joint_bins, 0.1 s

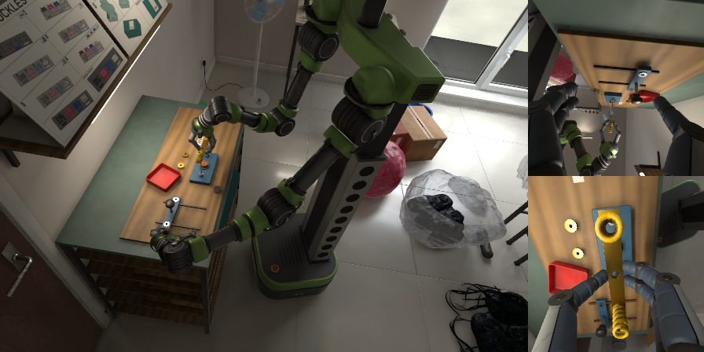R joints -22 11 115 -24 -93 -149, 527 -88 1041, 0 0 -100, -96 30 0, 16, tips 0 -18 145, 12 16 147, -12 16 147. L joints 23 35 60 -123 85 -23, 645 282 1005, -22 -68 -70, 95 -30 0, 107, tips 0 63 145, 12 -61 146, -12 -61 147. Torso joints 714. Base. Camera 558 919 2082, -19 -62 -76, -98 17 11

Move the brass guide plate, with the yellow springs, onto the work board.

120 134 118 124 128 135 4 128 128 128 128 128 128 128 128 128 128 128 128 128 128 128 216 128 128 128 128 128 128 128 128 128 128 128 128 128
